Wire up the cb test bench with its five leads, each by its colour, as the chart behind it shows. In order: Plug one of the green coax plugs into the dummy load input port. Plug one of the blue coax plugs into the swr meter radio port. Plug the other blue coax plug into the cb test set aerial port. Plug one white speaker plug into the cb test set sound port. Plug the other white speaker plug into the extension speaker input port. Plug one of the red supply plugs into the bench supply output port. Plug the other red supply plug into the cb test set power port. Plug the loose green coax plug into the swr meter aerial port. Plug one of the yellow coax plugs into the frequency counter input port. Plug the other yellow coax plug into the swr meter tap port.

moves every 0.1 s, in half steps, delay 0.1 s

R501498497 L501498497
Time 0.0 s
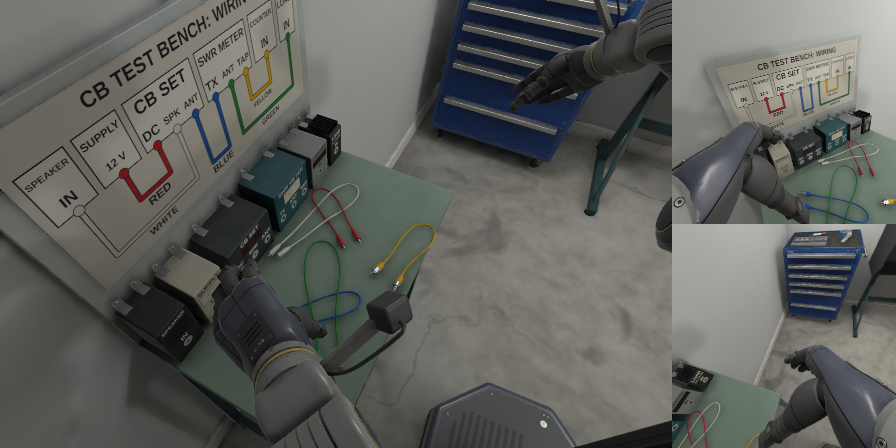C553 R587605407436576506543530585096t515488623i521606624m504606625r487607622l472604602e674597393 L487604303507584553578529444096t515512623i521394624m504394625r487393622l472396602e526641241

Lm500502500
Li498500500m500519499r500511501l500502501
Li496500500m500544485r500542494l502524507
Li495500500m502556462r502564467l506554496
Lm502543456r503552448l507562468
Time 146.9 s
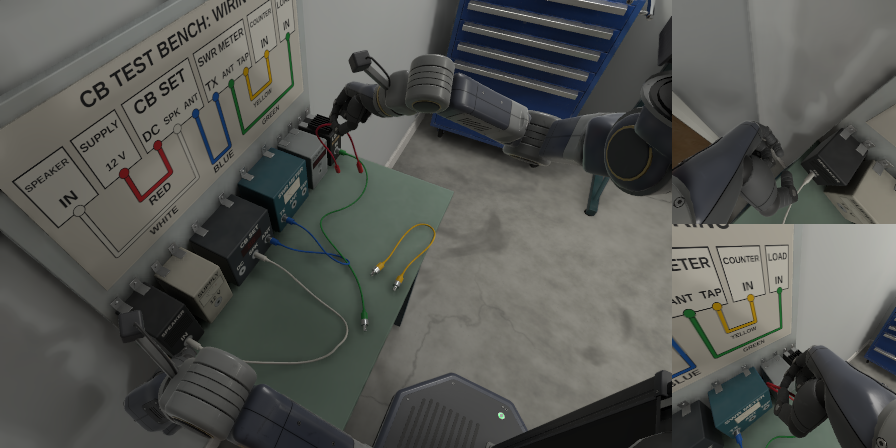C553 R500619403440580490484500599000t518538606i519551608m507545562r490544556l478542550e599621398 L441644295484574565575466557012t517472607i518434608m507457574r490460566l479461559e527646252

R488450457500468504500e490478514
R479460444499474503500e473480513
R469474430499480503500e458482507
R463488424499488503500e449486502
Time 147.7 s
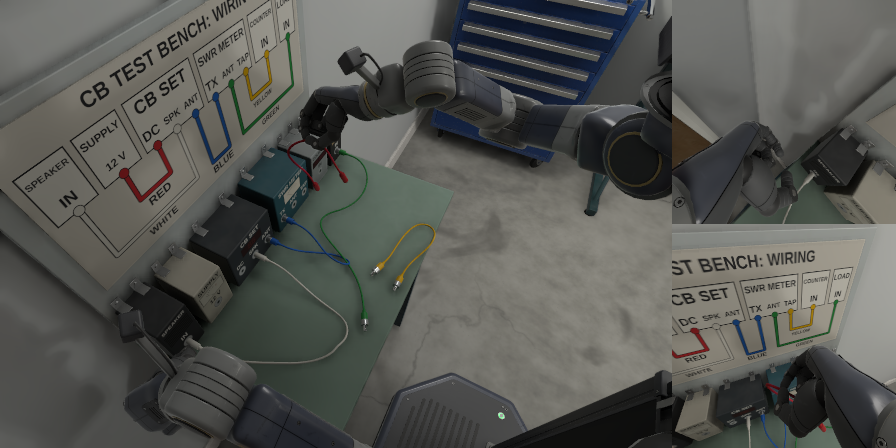C553 R488608376444578472455500589000t518538606i519551608m507545562r490544556l478542550e584614400 L441643295484574565575466557012t517472607i518434608m507457574r490460566l479461559e527646252

R459510421500492500500e439490480
R459516426502488499500e449496479
R460522428502482499500e457500478
R461532431502478499500e468504478
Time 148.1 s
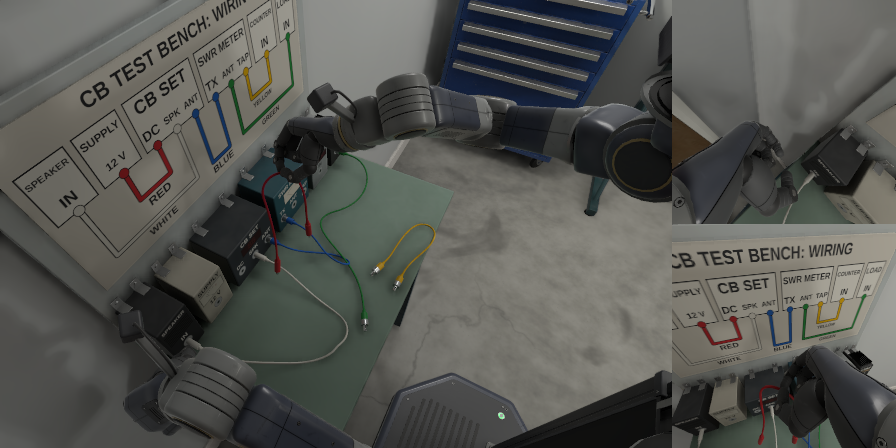C553 R479611359446578469450500587000t518538606i519551608m507545562r490544556l478542550e571612396 L441643294484574565575466557012t517472607i518434608m507457574r490460566l479461559e527645252

R462538433501474497500t501513492i503487490m500500501e475506480
R461540436501472497500t502516490i504485488e475506480
R461540436502470499500t502518488i504483486e475504480
R467544436502472499500t503520486i505481484e477504479
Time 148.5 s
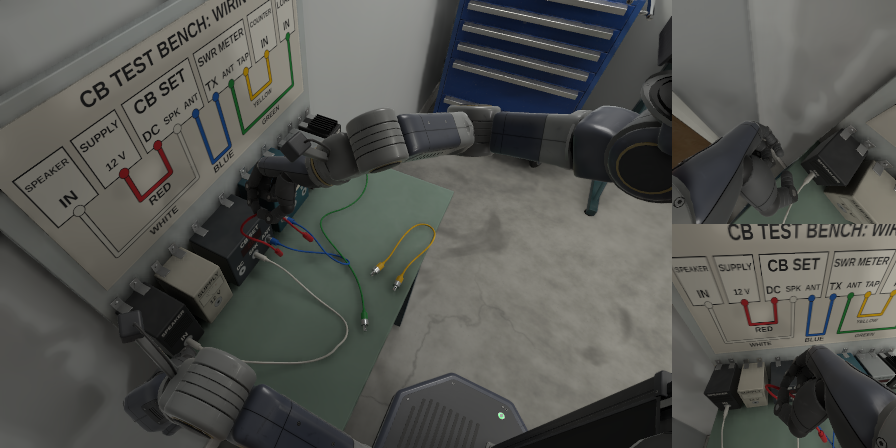C553 R470619344454580461435500576000t518538606i519551608m507545563r490544556l478542550e564613391 L441643294484574565575466557012t517472607i518434608m507457574r490460566l479461559e527645252

R478548436503474497500t503522484i505479482
R501554442503478497500t504524482i506478480
R524560450504484499500
R540562459504488499500t503523484i505479482
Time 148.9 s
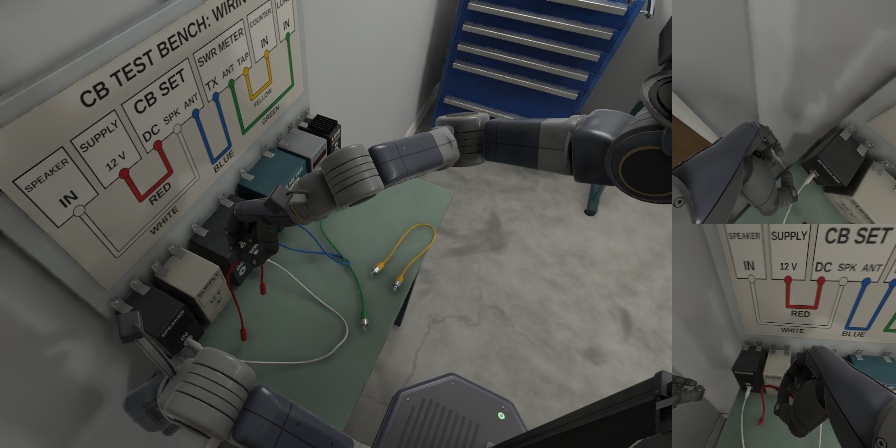C553 R466630330464582454421500562000t518539606i519551608m507545563r490544556l478542550e561615387 L441644294484574565575466557012t517472607i518434608m507457574r490460566l479461559e527645252

R549562464503490497500t502519488i504482486m500500499l500501500e528532494
R551562466503492497500t501515491i503486489m500501498r499501499l500501499e530530495
R551562466506494498500t501512493i503488491m500500499r499500499e531532490
R551564466506496498500e531534486
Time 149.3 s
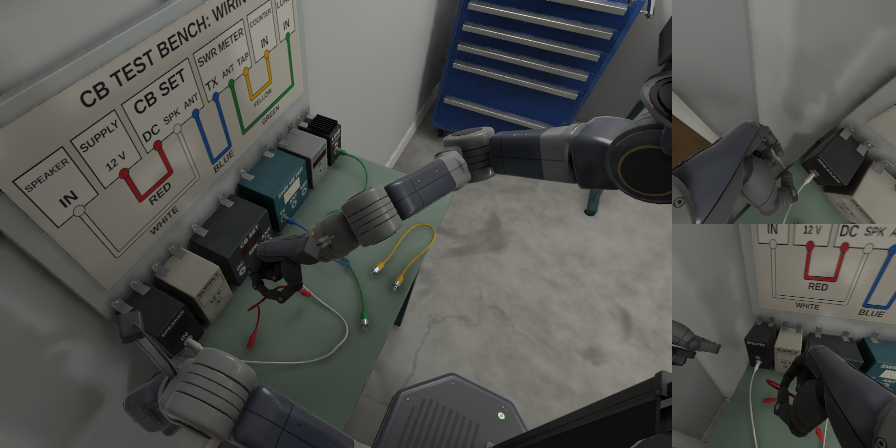C553 R475644322469583454417500555000t518539606i519551608m507545562r490544555l478542550e567623385 L441643294484574565575466557012t517472607i518434608m507457574r490460566l479461559e527646252

R552564467505496496500r500499500l501499501
R550564468505496496500m500500501
R550564468503496497500r500500501
R548568469503496497500e532528483
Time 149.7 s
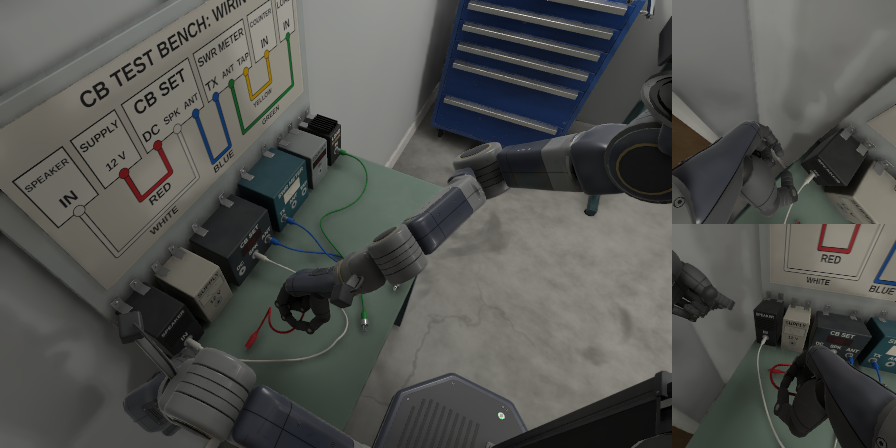C553 R486658315473586456415500552000t518538607i519551608m507545562r490543555l478542550e574630381 L441643294484574566575466557012t517472607i518434608m507457574r490460566l479461559e527645252

R545570472505498496500e527522486
R540572476507498497500e523522483
R535572478506498498500e523520483
R528560483503498497500
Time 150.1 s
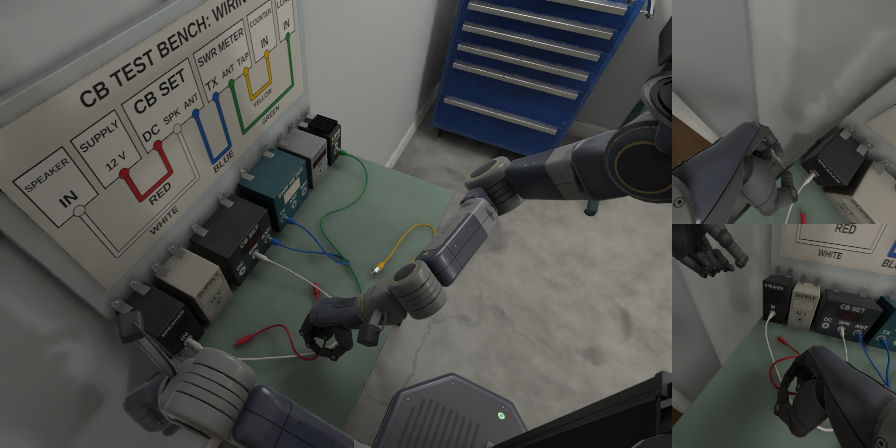C553 R496674309476588459414500551000t518538607i519551608m507545562r490543556l478542551e581636377 L441643294484574565575466557012t517472607i518434608m507457574r490460566l479461559e527646252

R521540488503498497500t501512493
R512520493t501507495i502494494m500499503r500499502l500499501
Rt500498500i500505498m500499504r500499503l501498505
Rt499491501i498513499m500497509r500498508l501498507
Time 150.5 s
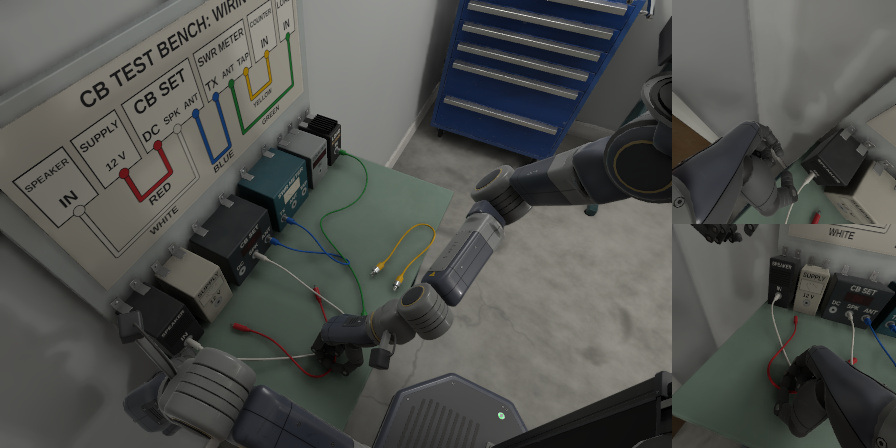C553 R500683306478589461413500549000t518538606i520551608m507545563r490543556l478541551e584639375 L441643294484574565575466557012t517472607i518434608m507457574r490460566l479461559e527646252

Rt498489502i496514500m500498508r500498508l501499507
Ri497510501m500500507r500498507
Rt500497499r500499505
Ri499500500r500500504l500500501
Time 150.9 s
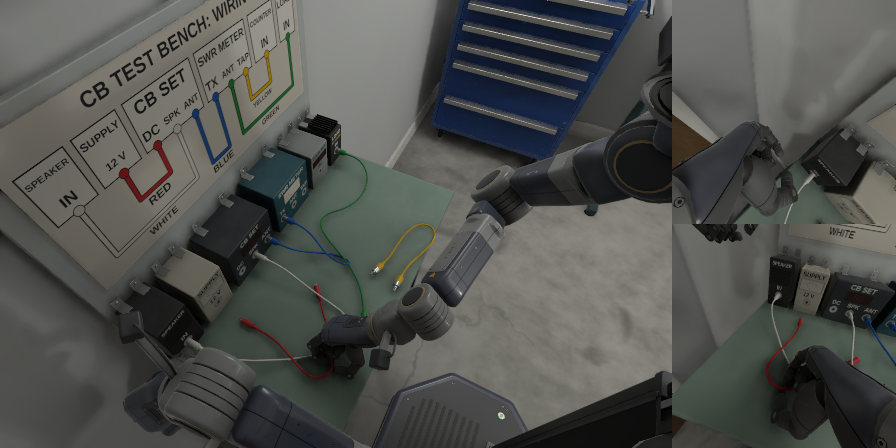C553 R500683306478589461413500549010t518529608i518565608m507543572r490540565l479539559e584639375 L441643294484574565575466557012t517472607i518434608m507457574r490460566l479461559e527646252

hold
hold
R502498499
R502486499r501500500
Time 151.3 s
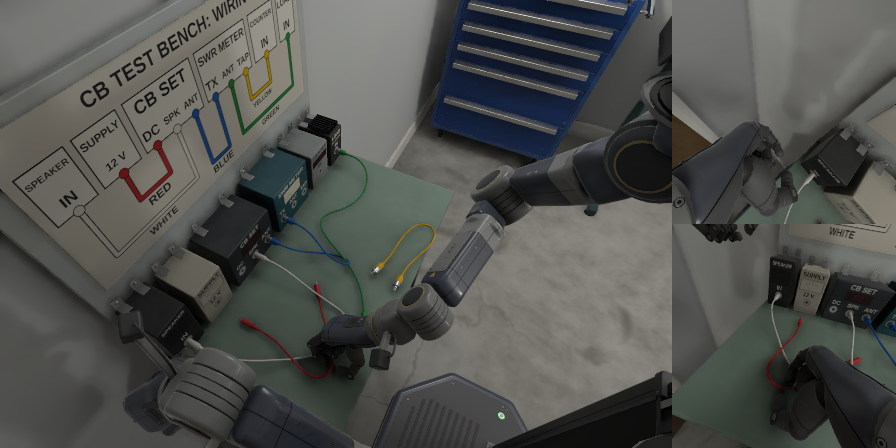C553 R500683306478589461413500549010t518529606i517565608m507544574r490540569l478539560e584639375 L441643294484574565575466557012t517472607i518434608m507457574r490460566l479461559e527646252

R502472499r501500499
R503458501r500500498
R502450499e486490508
R502456499e486490508
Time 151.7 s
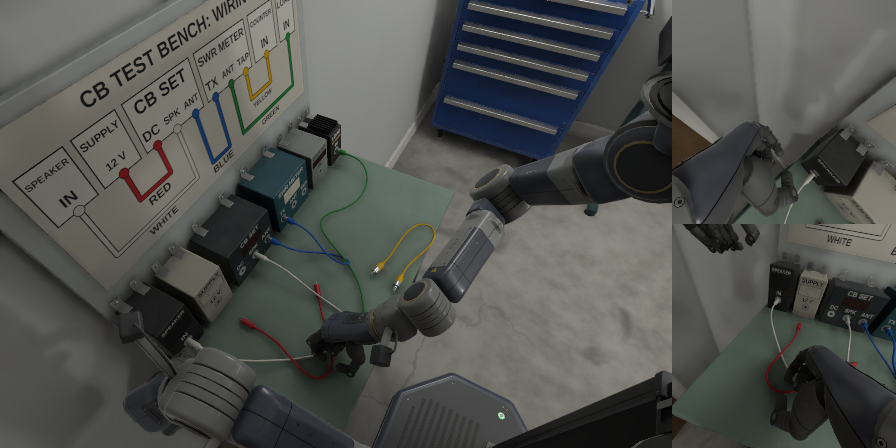C553 R500678306478589461413500550010t518529606i517565608m507544574r491540568l479539560e583638375 L441643294484574565575466557012t517472607i518434608m507457574r490460566l479461559e527646252

R502468499r500500499e489494504
R502484499
hold
hold
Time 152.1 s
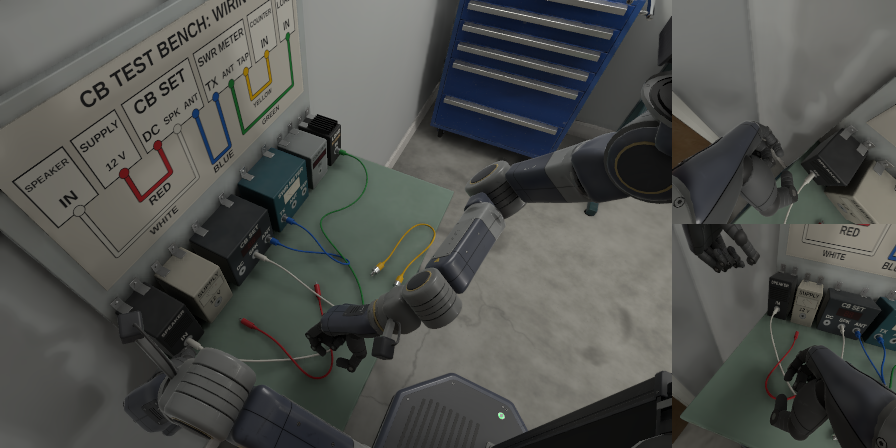C553 R500671306478589461413500549010t518529606i517565608m507544574r490540566l479539560e581637376 L441644294484574565575466557012t517472607i518434608m507457574r490460566l479461559e527646252

hold
hold
R499488515497500499500t500499500i500501500 L510502509501494504500t500499500i500501500
R496476536492498495500 L517506521502490510500
R493470560488496490500 L523514532504484516500
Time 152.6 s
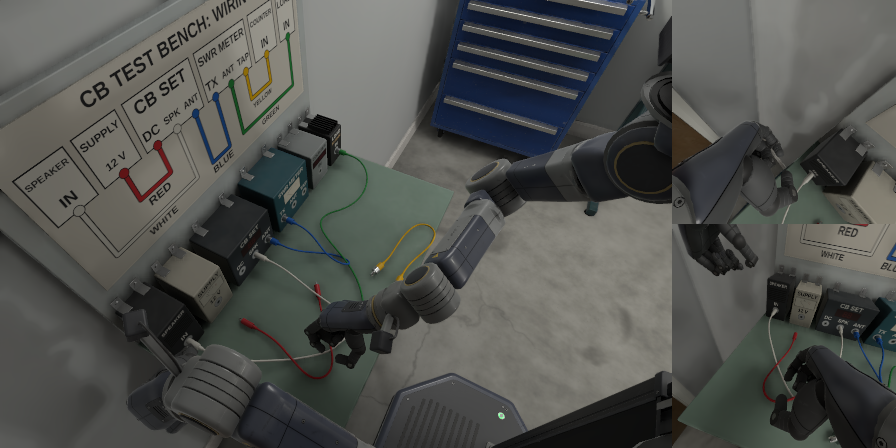C553 R500669308479589459413502549011t518529606i517566608m507544574r490540566l479539560e581636377 L442644296481573565574467559011t517471607i518434608m507457574r490460566l479461559e528646252

R490470581484496487500e519458561 L528520539505480519500
R488476592484496485500e520450565 L533528543507480523500
R487482595482496486500e523448560 L535534547505480524500
R487486595481496484500 L540544553497478520500
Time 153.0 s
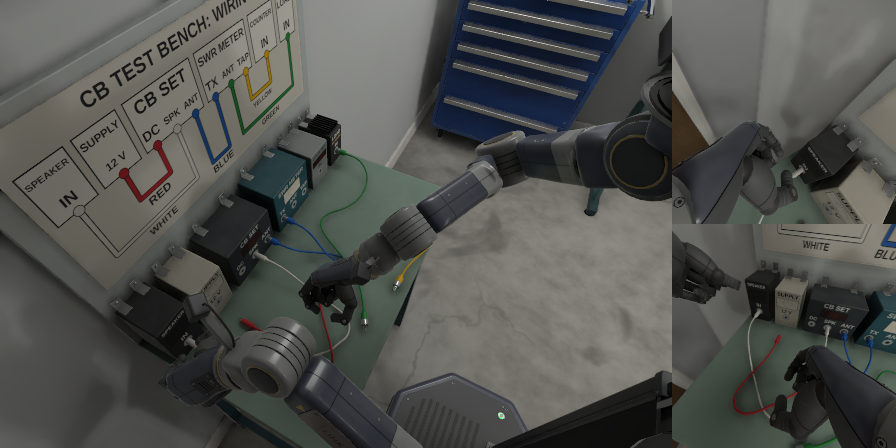C553 R497664325489585449412516546012t518528606i517566608m507544574r490540566l479539560e585628389 L447649304461566564570476568010t517471607i518435608m507457574r490460566l479461559e539649250

R487488595483496483500 L544552560490478512500
R485490596483496483500 L541552557482482503500
R485492596481496484500 L534548551476484492500
R487494590481498484500 L529544542473486487500
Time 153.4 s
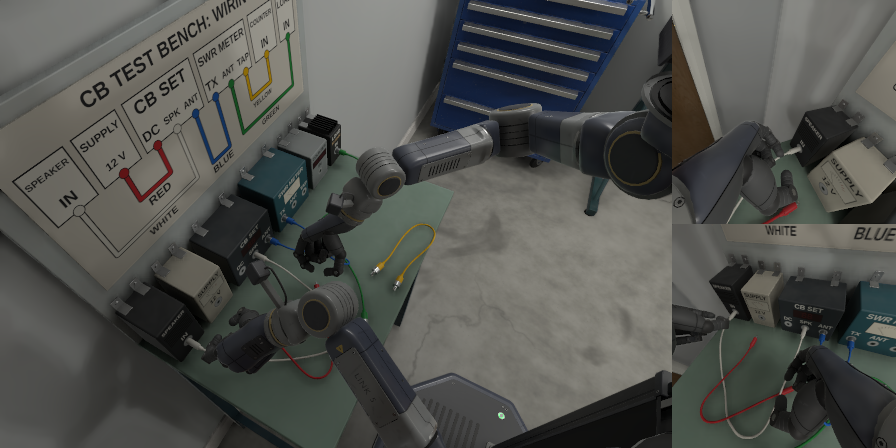C553 R494662346501578438414533540012t518528606i517566608m507544574r490540566l479539560e589618399 L455660316449569550560488579010t517471607i518435608m507457574r490460566l479461559e542650252

R488496582484498485500 L527542537474490482500
R491496561489498487500 L525540531476490481500
R496496540493498492500e485484506 L523540528478490483500
R500498517 L519536521484492487500
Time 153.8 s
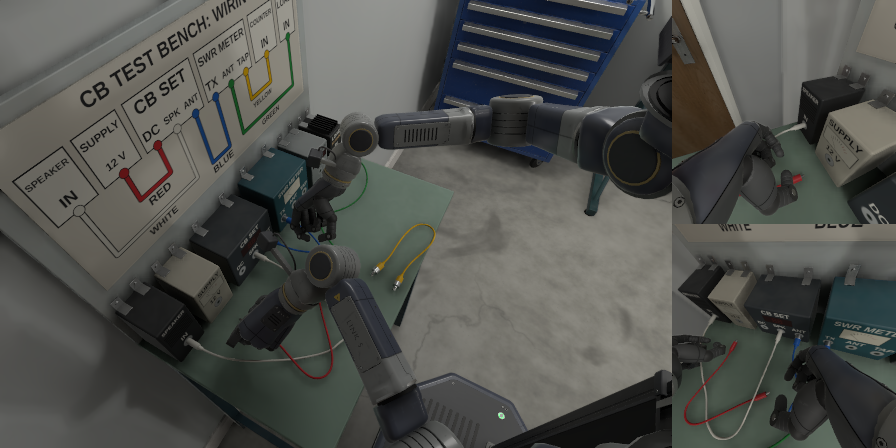C553 R491661363509570430418546535012t518528606i517566608m507544574r490540566l479539560e587614401 L460670324454583531552497585010t517471607i518435608m507457574r490460566l479461559e534646262

R501500504499500498500 L513528517489494494500
L507516508495498498500
L504504499499500498500
hold
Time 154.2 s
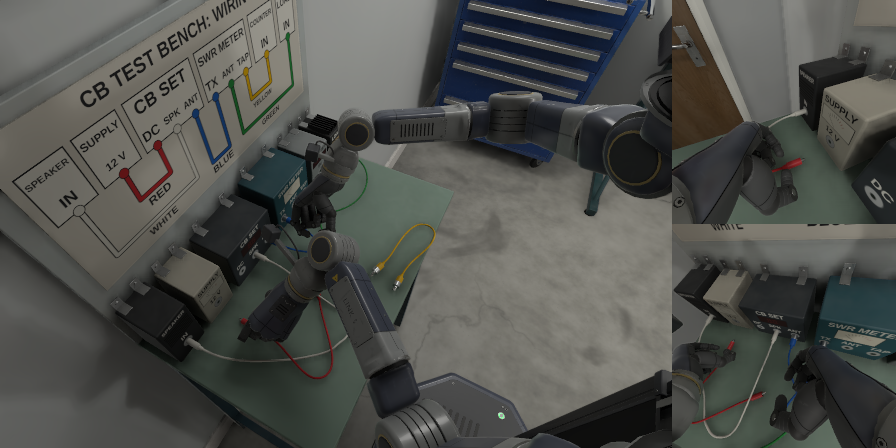C553 R492661364511569429419547534012t518528606i517566608m507544574r490540566l479539560e587613402 L463676327457587523549500587010t517471607i518435608m507457574r490460566l479461559e531643269

hold
R501498497 L499500498
hold
L493506498
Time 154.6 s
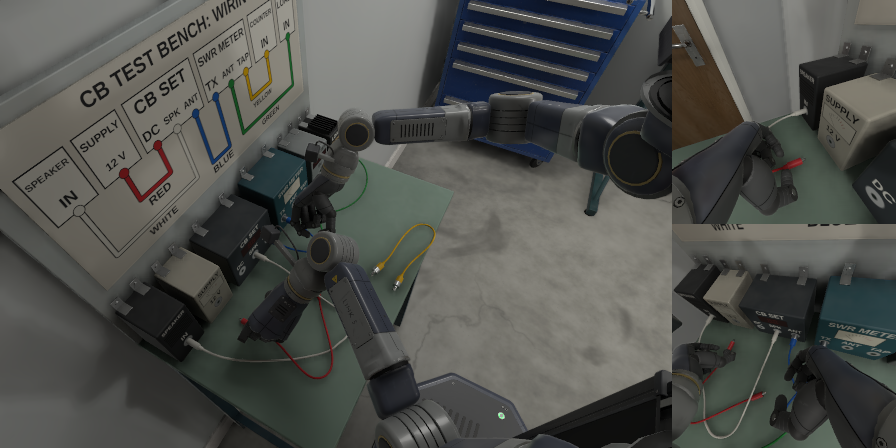C553 R492661364510570429419547534012t518528606i517566608m507544574r490540566l479539560e587613402 L463676327458587524549500587010t517471607i518435608m507457574r490460566l479461559e531643269

L481518496500498500500
L477526496
L481528496500498500500
L488526496
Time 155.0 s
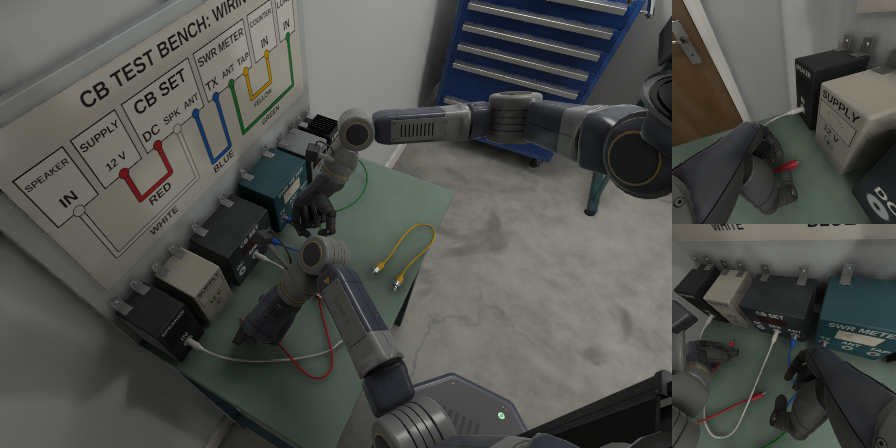C553 R491661364510570429419547534012t518528606i517566608m507544574r490540566l479539560e587613402 L459680327457588523548500588010t517471607i518435608m507457574r490460566l479461559e530642270

L497522497
L501516497
L501508497
Lt500501500
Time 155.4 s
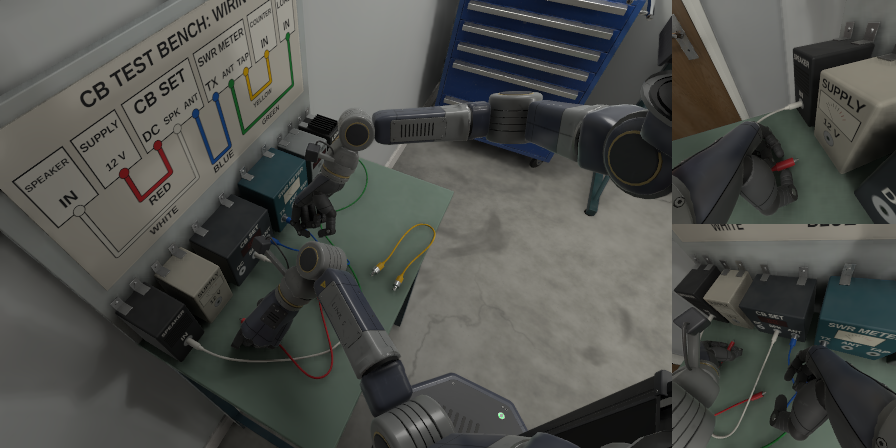C553 R492660364510570429418547534012t518528606i517566608m507544574r490540566l479539560e587613402 L458684327457587523547500588010t518470606i518435608m507457574r490460566l479461559e529642270

hold
hold
hold
Lt499501501
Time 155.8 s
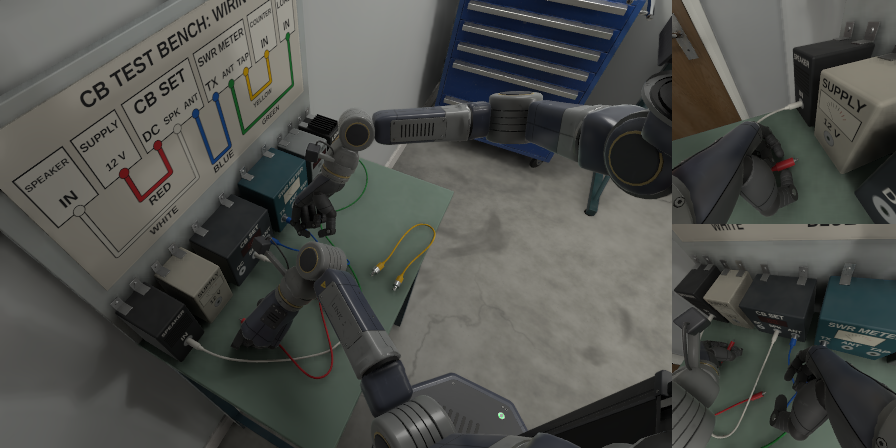C553 R492661364510570429418547534012t518528606i517566608m507544574r490540566l479539560e587613401 L458684327457587523548500588010t518471606i518435607m507457574r490460566l479461559e529642270

Lt499496501i500504501
L501504497
Li501505500
Lt500497500i501505500
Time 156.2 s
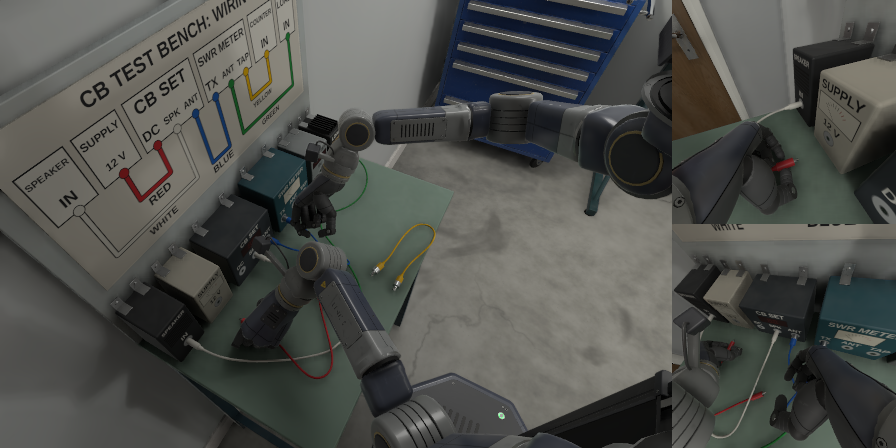C553 R492661364510570429419547534012t518528606i517566608m507544574r490540566l479539560e587613402 L458684327457587523548500588006t518468606i518438608m507457574r490460566l479461559e529642270

Li501505500
Lt499501500i500505500
Lt500504500i500502500
Lt500492496i501508495m500500499r500500499l500499499
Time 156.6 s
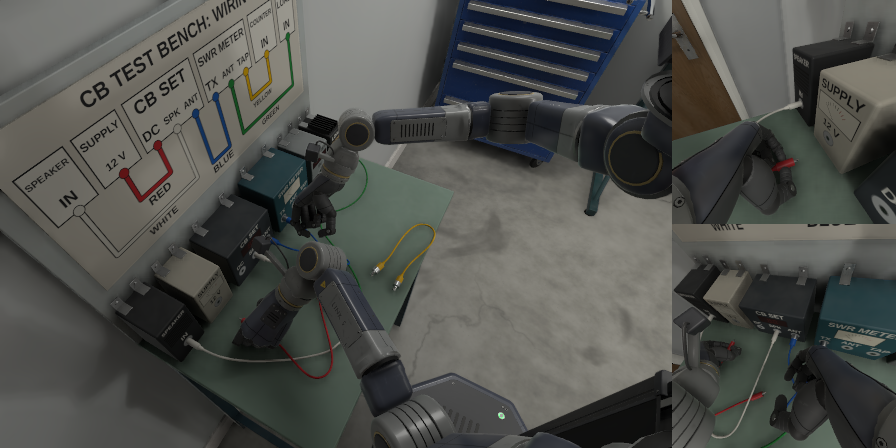C553 R492661364510570429419547534012t518528606i517566608m507544574r490540566l479539560e587613402 L458684327457587523547500588002t518467606i519443608m507457574r490460566l479461559e529642270

Lt502482491i503515490m500500497r500500497l500500498
Lt503475486i505520485l501500497
Lm500500497r500500497l501500497
Li505521485m500500497r500500497
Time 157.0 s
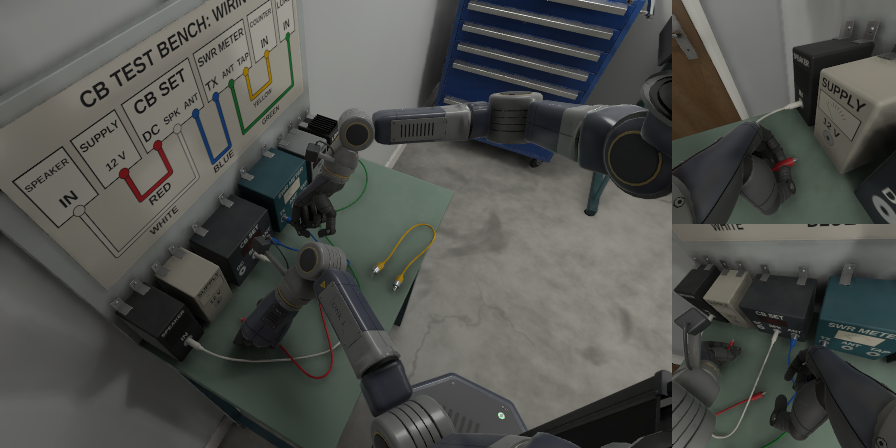C553 R492661364510570429419547534012t518528606i517566608m507544574r490540566l479539560e587613402 L458684327457587523548500588000t518465605i519445607m507456571r490460563l479461557e529642270

Lm500500497r500500497l500500497
Lm500500497r500500497
hold
Lt502478485m500500497r500499497l500499498
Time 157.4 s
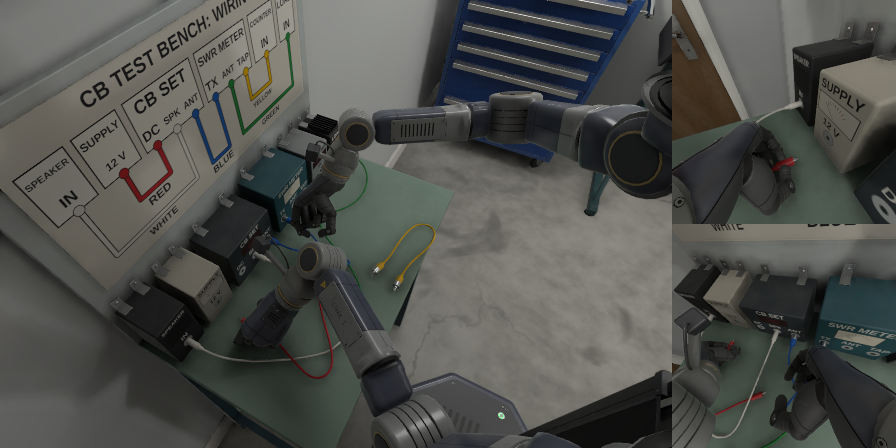C553 R492661364510570429418547534012t518528606i517566608m507544574r490540566l479539560e587613402 L458684327457587523548500588000t518464606i519444607m507456567r490460559l479461554e529642270

hold
Lm500500497
L500498496
L500488496m500499498r499499499l500499499
L501476497t503480486i505520485
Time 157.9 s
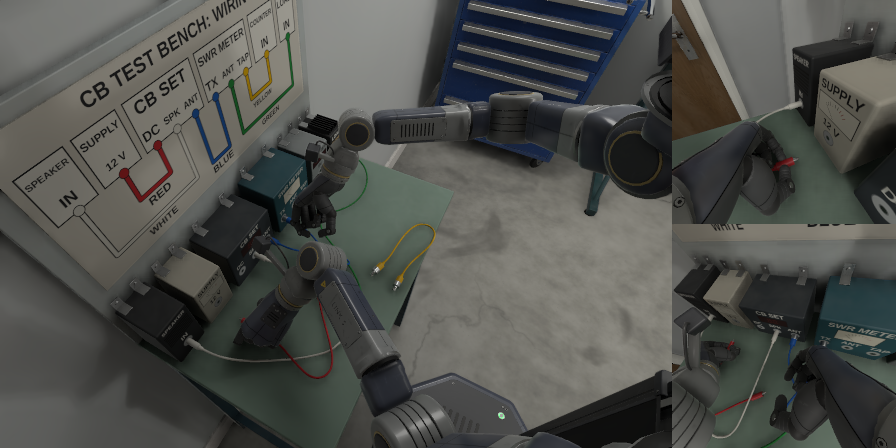C553 R492661364510569429419547534012t518528606i517566608m507544574r490540566l479539560e587613402 L458684327457587523548500588000t518464606i519444608m507456564r491459557l479460552e529642270

L501470497t502484489i504517488m500499498r499499498l500499499
L501470497t501488493i503513492m500499498r500499498l500499498
L501472497t500491495i502511494
L501478497r500498499l500499499
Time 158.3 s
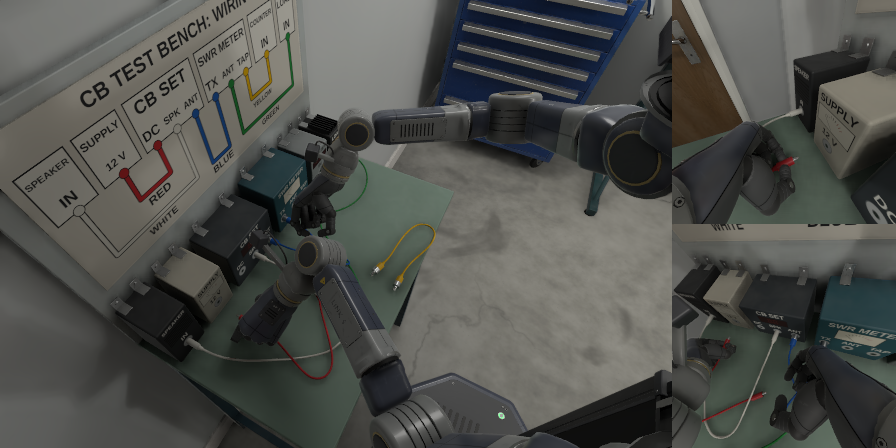C553 R491661364510570429419547534012t518528606i517566608m507544574r490540566l479539560e587613402 L458679327457587523548500588000t518464606i519444608m507455562r490458556l478459551e529642270

Lm500500501r500499500
hold
hold
hold
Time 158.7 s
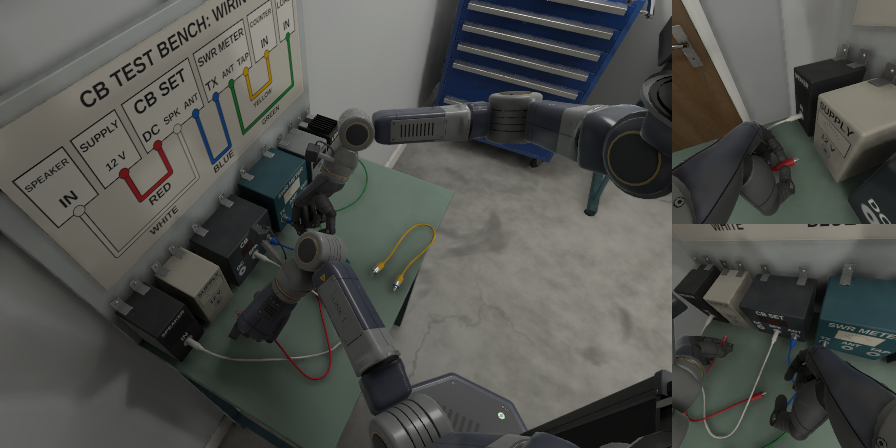C553 R491661364510570429419547534012t518528606i517566608m507544574r490540566l479539560e587613402 L458676327457587523547500588000t518465606i519444608m507455562r490457555l478458550e529642270

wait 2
L501492497505500496500
L501486497511500489500
L501486497515498484500
L502492495518498480500
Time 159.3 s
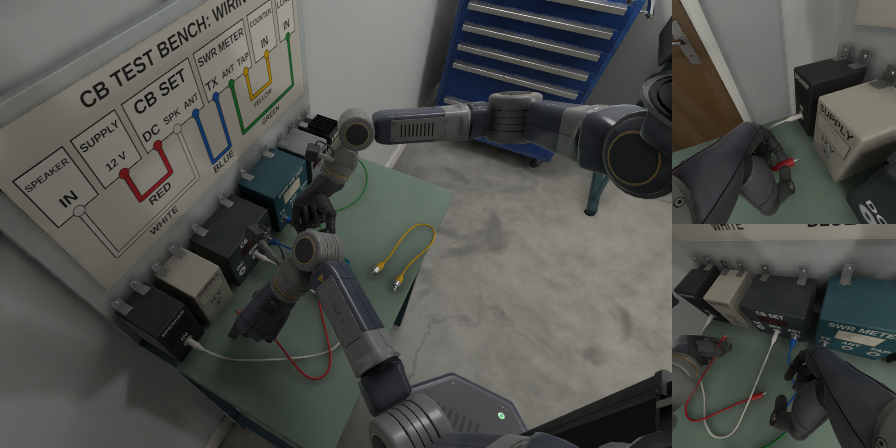C553 R492661364510569429419547534012t518528606i517566608m507544574r490540566l479539560e587613402 L458675327461588526547495588000t518465606i519444608m507455562r490457555l478458550e529642270

L500496496521500477500
L496500500523500476500
L485504506522500479500
L476508511521502481500
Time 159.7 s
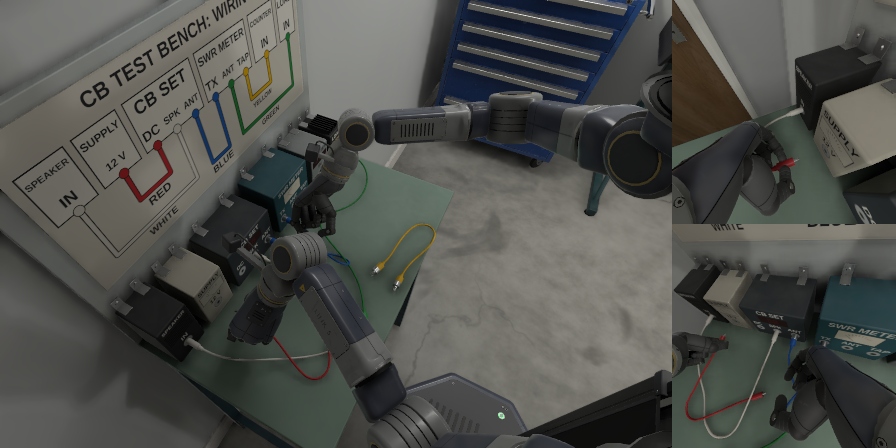C553 R492661364510570429419547534012t518528606i517566608m507544574r490540566l479539560e587613402 L458674327475588540544474586000t518465606i519444608m507455562r490457555l478458550e528642269

L471510513514502486500
L473508513509502490500
L485504506
L496500500
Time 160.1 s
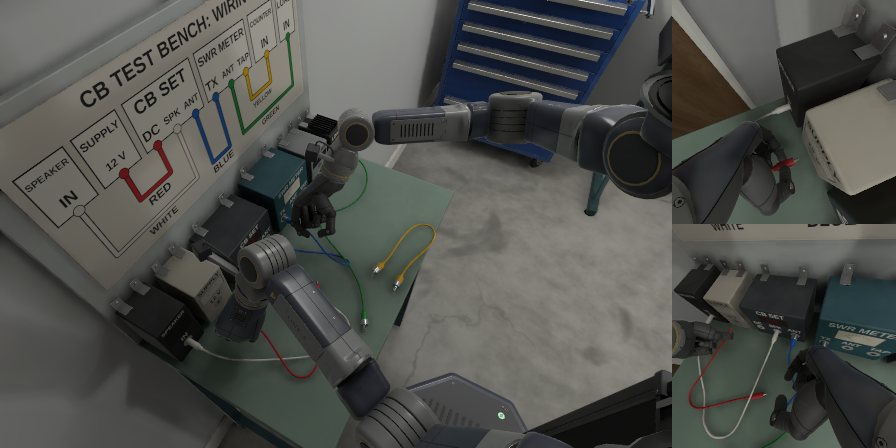C553 R491661364510570429419547534012t518528606i517566608m507544574r490540566l479539560e587613402 L453676331485586550541460582000t518465606i519444608m507455562r490457555l478458550e524639271

hold
hold
hold
hold
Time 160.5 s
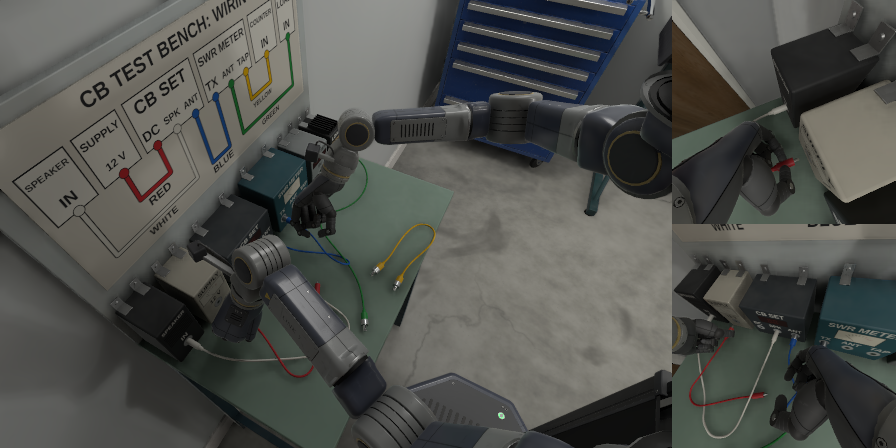C553 R492661364510570429419547534012t518528606i517566608m507544574r490540566l479539560e587613402 L452676331485585550541459581000t518465606i519444608m507455562r490457555l478458550e523639272

hold
L493498503
L484496508
L484496508
L489498506
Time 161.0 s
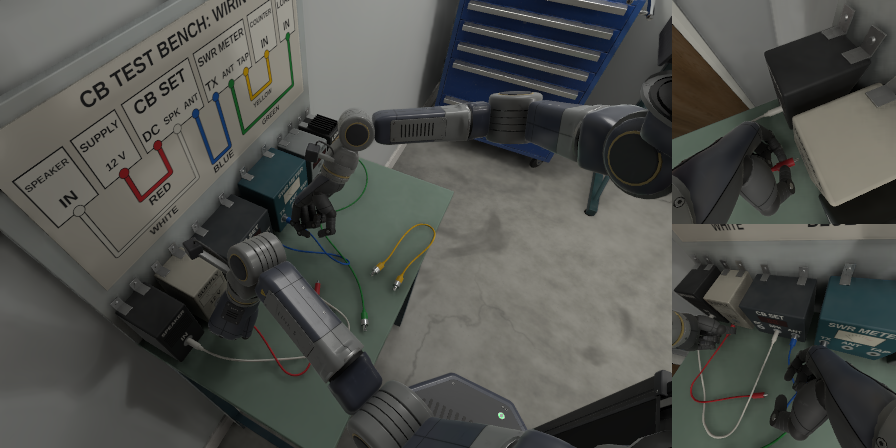C553 R492661364510570429419547534012t518528606i517566608m507544574r490540566l479539560e587613402 L450676332485585550541459581000t518465606i519444608m507455562r490457555l478458550e522638273

L491498504
L493498503
L494498502t502489494i502512492r500500501l501500501
Lt503486492i503514490
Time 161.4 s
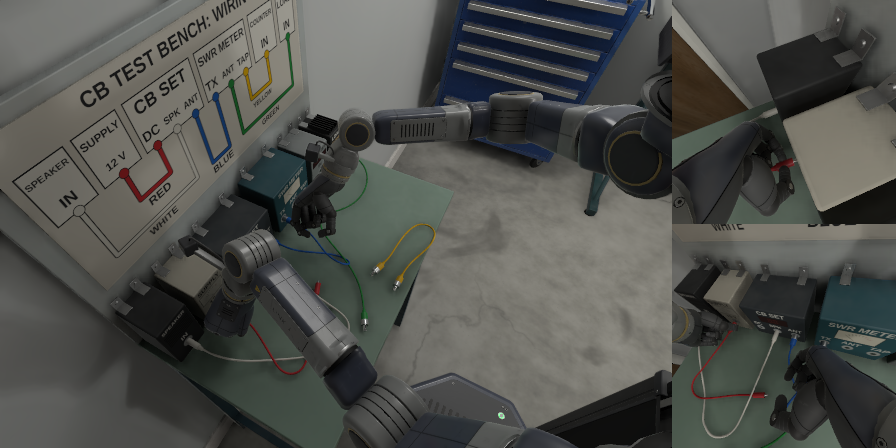C553 R492660364510570429418547534012t518528606i517566608m507544574r490540566l479539560e587613402 L448676333486586550541459582000t517465606i519444608m507455562r490457555l478458550e520636274

Lt504484491i503516489
Lt504482489i503518487
Lt504480487i505519485
Lt504478485i505521483
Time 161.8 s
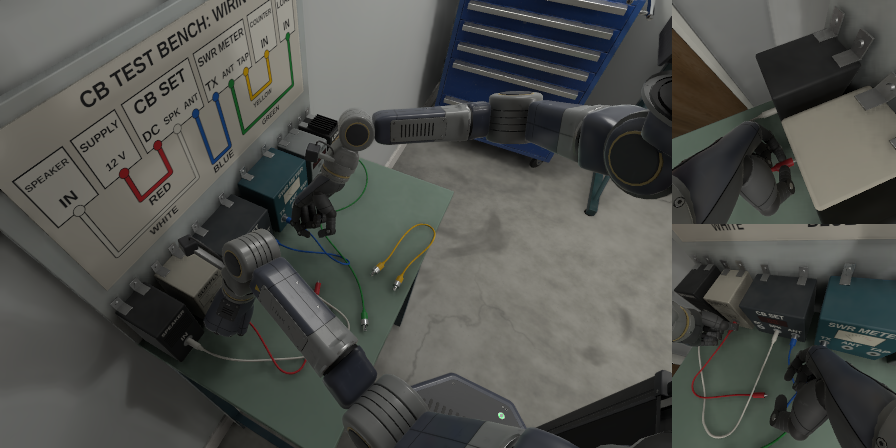C553 R492661364510570429419547534012t518528606i517566608m507544574r490540566l479539560e587613402 L448676334486585550541459582000t518464606i519444608m507455562r490457556l478458551e520636275

hold
L496498500t504476485i505522483
L494498500
L493498503
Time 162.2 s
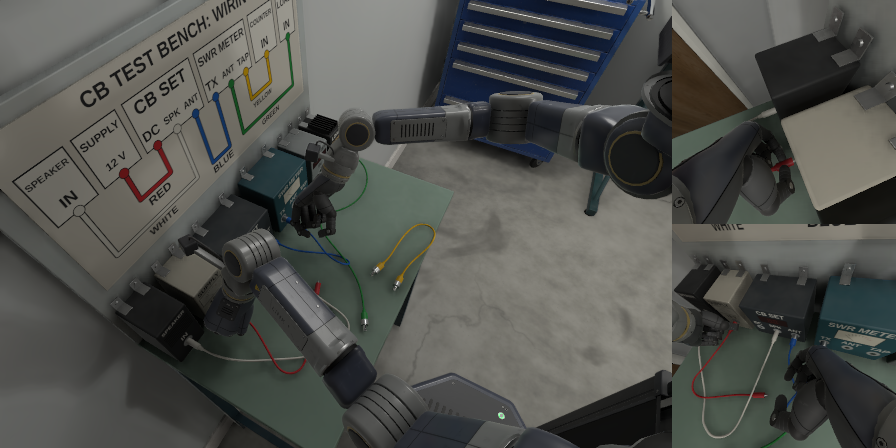C553 R492661364510570429419547534012t518528606i517566608m507544574r490540566l479539560e587613402 L448676334486585550541459582000t518464606i519444608m507455562r490457556l478458551e520636275

L491496504
L488496507
L488496507
L488498507
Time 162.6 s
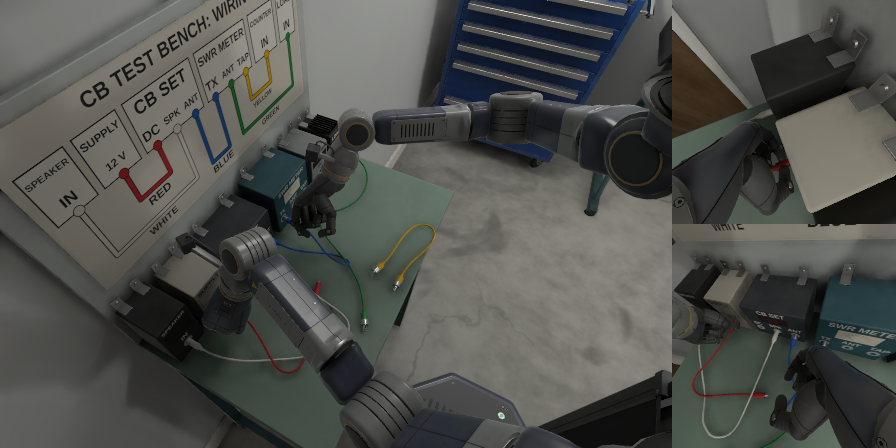C553 R492660364510570429418547534012t518528606i517566608m507544574r490540566l479539560e587613402 L447676334486586550541460582000t517463606i519444608m507455562r490457556l478458551e519635276

L485498510
L484496508
L485494506
hold
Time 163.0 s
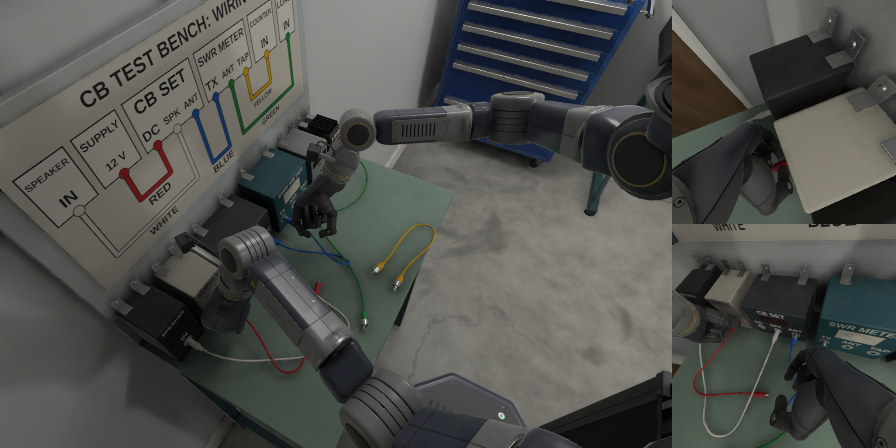C553 R492660364510570429418547534012t518528606i517566608m507544574r490540566l479539560e586613401 L446676335486586549541460582000t516463605i519444608m507455562r490457556l478458551e518634276

hold
hold
L492498501
L497500497
L500502496e496504491
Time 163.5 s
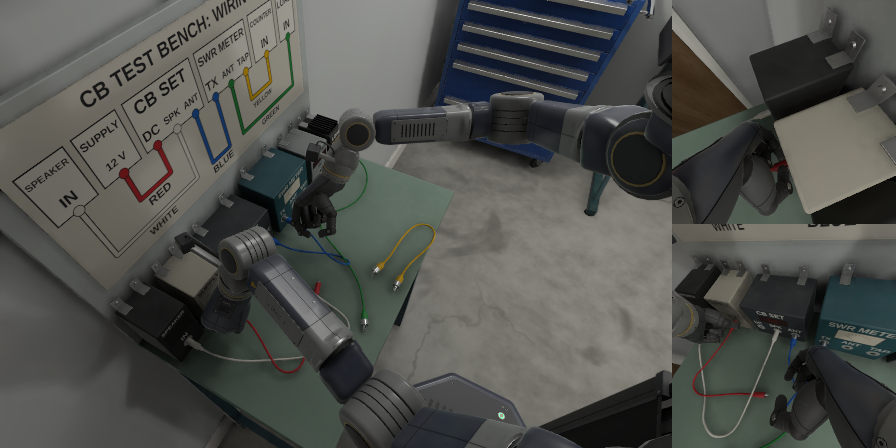C553 R492660364510570429418547534012t518528606i517566608m507544574r490540566l479539560e586613401 L446676335485585550541459582000t515463605i519444608m507455562r490457556l478458551e519634276

L504502494
hold
L501500497
L498500501t504477484
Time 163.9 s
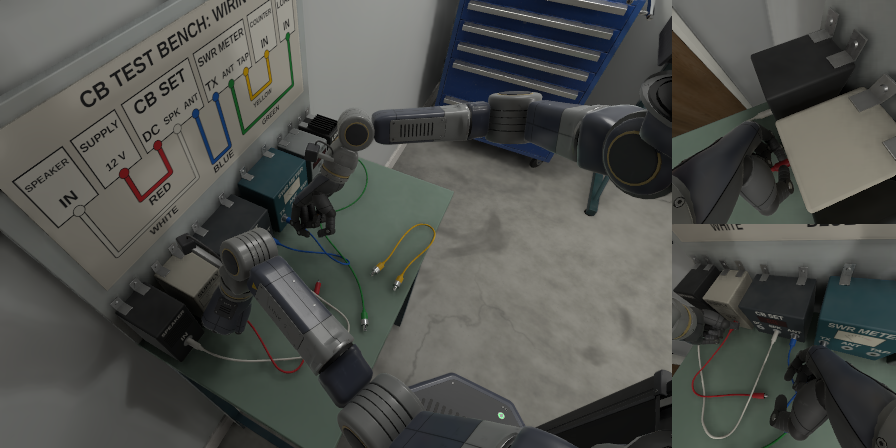C553 R491661364510569429419547534012t518528606i517566608m507544574r490540566l479539560e586613402 L447676334485585550541459581000t517463606i519444608m507455562r490457556l478458551e519635275

L496500501
L493498505
L491498505
L490500508
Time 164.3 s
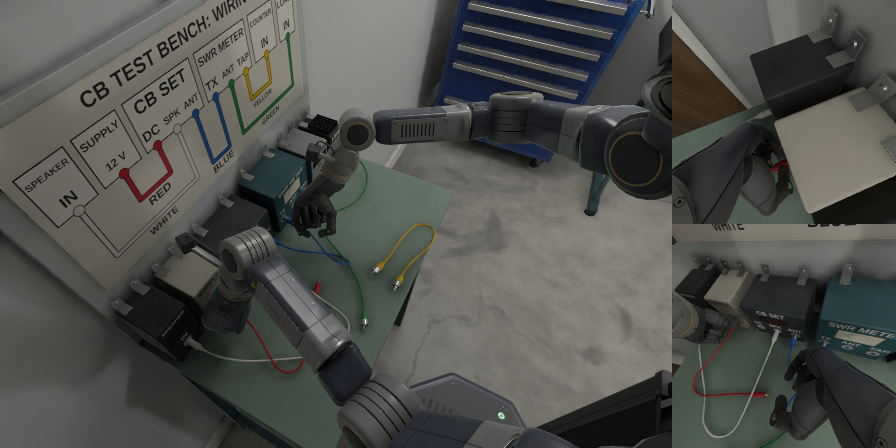C553 R492660364510570429418547534012t518528606i517566608m507544574r490540566l479539560e587613402 L447676335486586550541460582000t516463605i519444608m507455562r490457556l478458551e518635275

L488500509
L488498507
L488496507
hold
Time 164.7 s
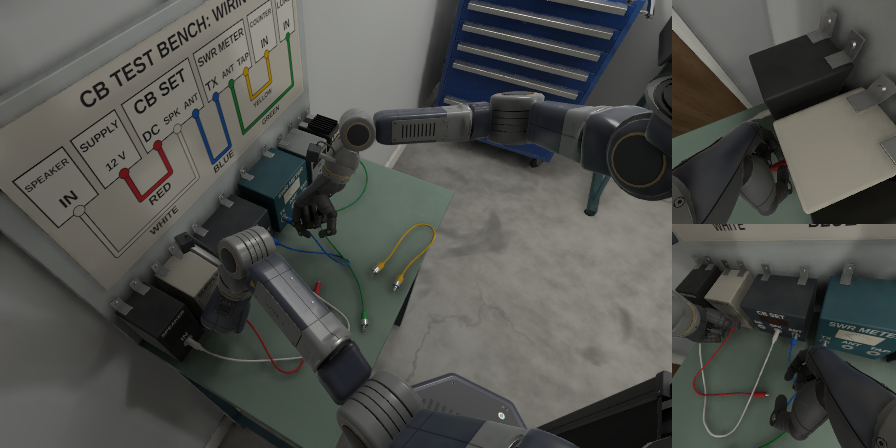C553 R492660364510570429418547534012t518528606i517566608m507544574r490540566l479539560e586613401 L446676335486586550541460582000t515463605i519444608m507455562r490457556l478458551e518634276

L489498506
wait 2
L492496501
L496496495
L500496494
